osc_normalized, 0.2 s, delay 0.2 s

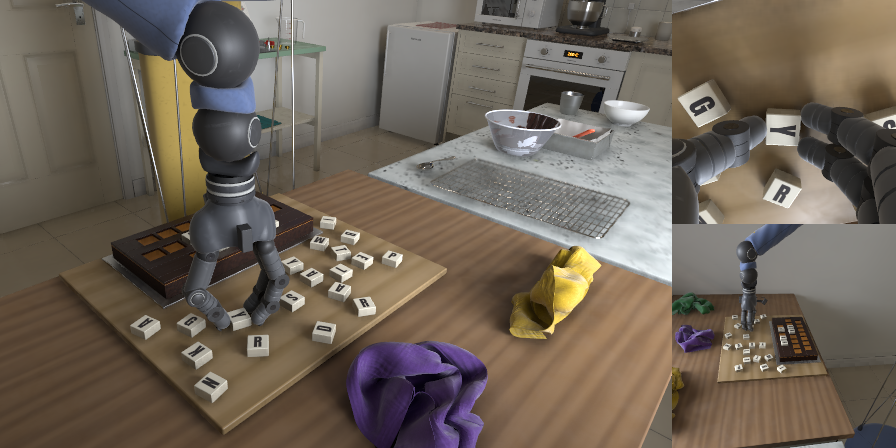R 808 -371 35, 1 0 -100, 13 99 0, 26, tips 0 -26 177, 15 23 178, -15 23 178. Base. Camera 1334 -627 475, -69 56 -46, 61 79 4

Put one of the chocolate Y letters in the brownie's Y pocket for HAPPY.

[-0.016, 0.001, 0.046, -0.004, -0.012, -0.041, 0.88, 0.000, 0.000, 0.000, 0.000, 0.000, 0.000, 0.000, -0.006, -0.001, 0.000, 0.000, 0.000]
